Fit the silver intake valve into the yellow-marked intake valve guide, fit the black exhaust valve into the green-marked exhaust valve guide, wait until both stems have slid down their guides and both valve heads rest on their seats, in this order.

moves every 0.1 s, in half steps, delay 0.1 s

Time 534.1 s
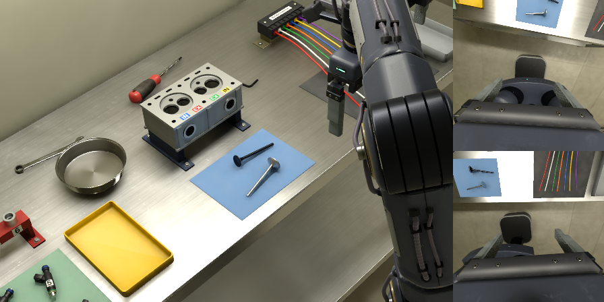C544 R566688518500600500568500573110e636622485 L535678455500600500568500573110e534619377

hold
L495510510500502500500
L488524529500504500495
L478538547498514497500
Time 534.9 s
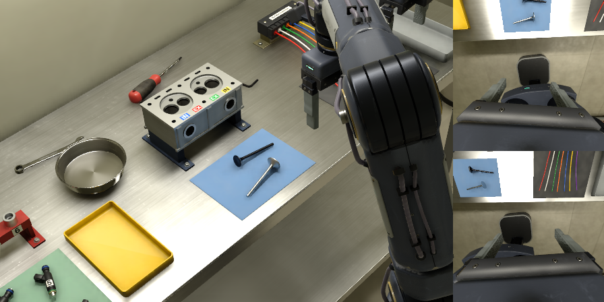C544 R566688518500600500568500573110e637622485 L527692472503600494587501550079e530621398

L473552553492558495485
L472554552491558497500
L471554550489556498487
L469554548490554499500
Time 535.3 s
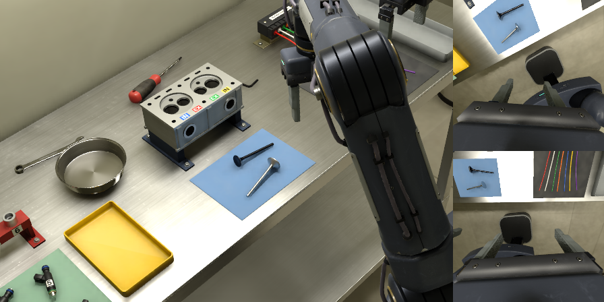C544 R566688518500600500568500573110e637622485 L522702482502599486599500514057e526626412

L468556547489556502492
L469558544491556504500
L469562544491556504500
L467568545491554504500
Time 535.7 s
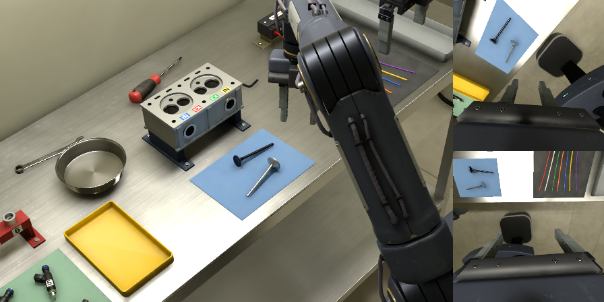C544 R566688518500600500568500573110e637622485 L514717494492597477594500467043e522639432

L466574543492548505500
L463588538495538503500
L461596532498524504500
L469586518499512503500
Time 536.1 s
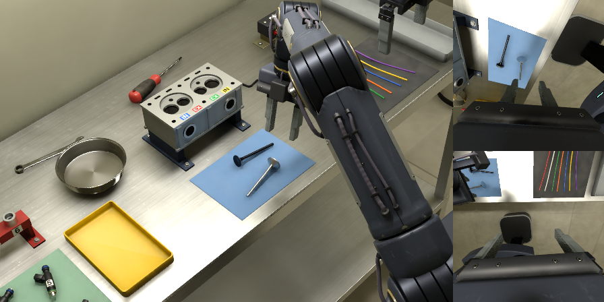C544 R566688518500600500568500573110e637622485 L507733502484596475582499443043e521648442

L482568505
L489546498
L494526494
L498510494
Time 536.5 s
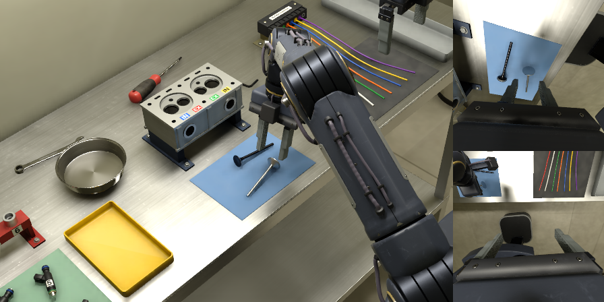C544 R566688518500600500568500573110e637622485 L503747504482595476580499440043e519656447

L500502496
hold
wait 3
L501496497
hold
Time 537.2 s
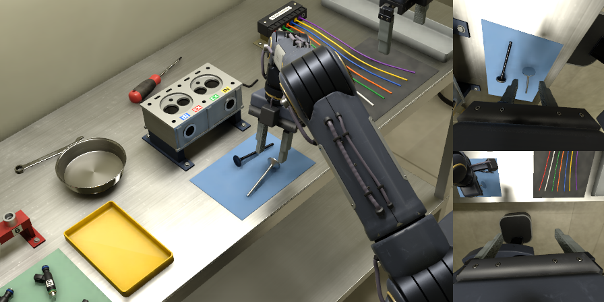C544 R566688518500600500568500573110e637622485 L503748503482595476580500440043e518657447

L502498496
hold
hold
L497506495500500500493
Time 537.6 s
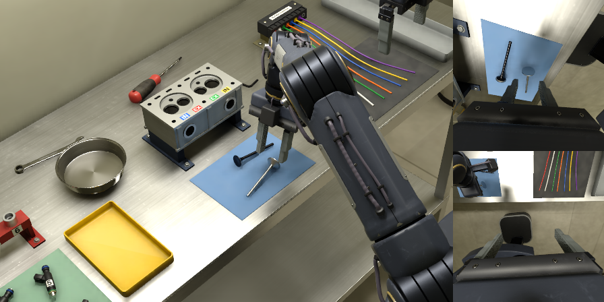C544 R566688518500600500568500573110e637622485 L503747503482595476580500440043e518656447

L495514492500500500477
L491526487500502500500
L490534485
L491534487
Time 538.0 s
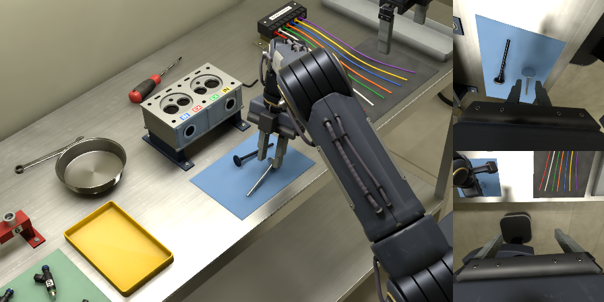C544 R566688518500600500568500573110e637622485 L502752501482595476580500440021e517657447

L495526489
L497516492
L498508494
hold
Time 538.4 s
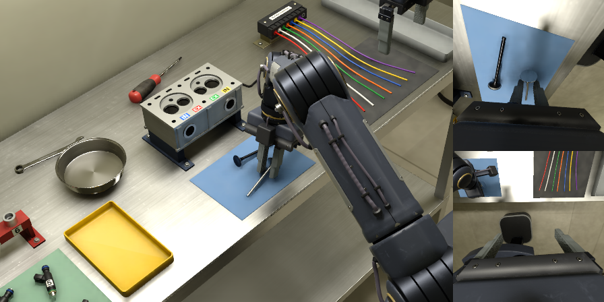C544 R566688518500600500568500573110e637622485 L500757500482595476580500439020e516659448

hold
L500498500500500500480
hold
hold
hold
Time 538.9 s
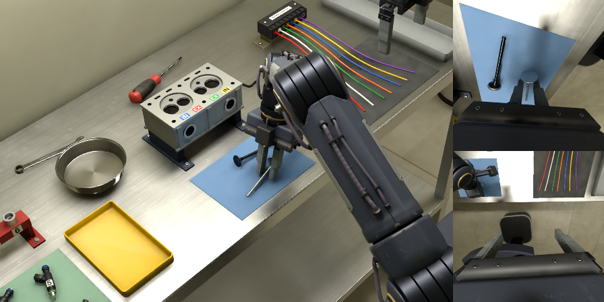C544 R566688518500600500568500573110e637622485 L500757500482595476580500439017e516659448

hold
hold
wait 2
L501490497
L502478499
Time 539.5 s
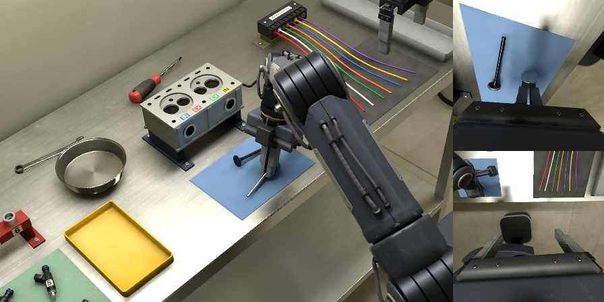C544 R566688518500600500568500573110e637622485 L500757500482595476580500439005e516659448

L502456506503500498500
L499434513507496496500
L497424521518482488500
L495426529532468479500
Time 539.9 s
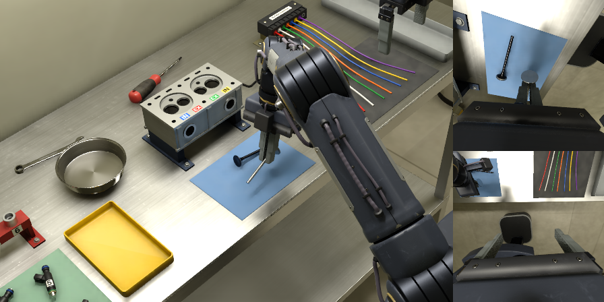C544 R566688518500600500568500573110e637622485 L500744503488598482583500444005e515654443

L494436530541462478500
L492446532546462480500
L490448535549460480500
L487450535550460485500
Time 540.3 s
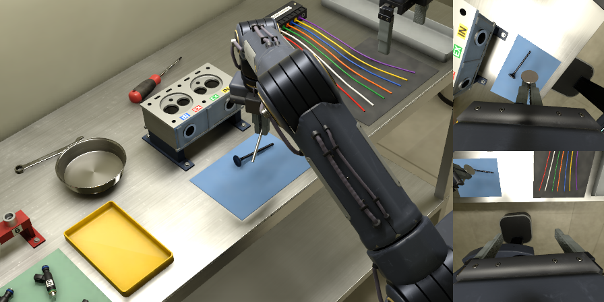C544 R566688518500600500568500573110e637622485 L499733510503600509594501467005e510648434

L483452537550462489500
L480450539552460492500
L477452541553460497500
L474452541552460502500
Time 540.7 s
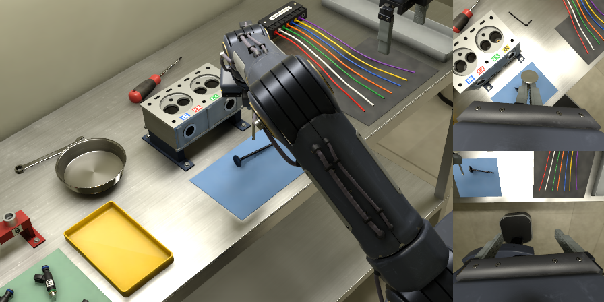C544 R566688518500600500568500573110e637622485 L495723519501589546600500497005e507641421

L472454542549460506500
L470456541549460509500
L470460541547464510500
L468460542545466514500
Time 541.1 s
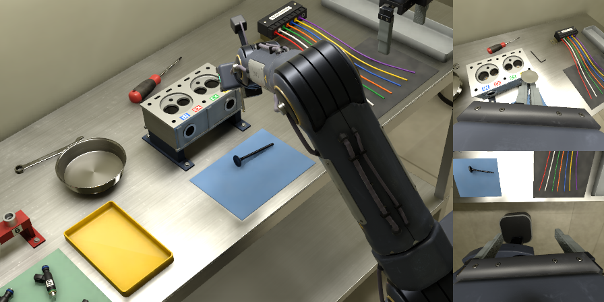C544 R566688518500600500568500573110e637622485 L487713529477563575595500530005e519633422

L457462554536470515500
L444462575529474515500
L449484571518484510500
L464506554
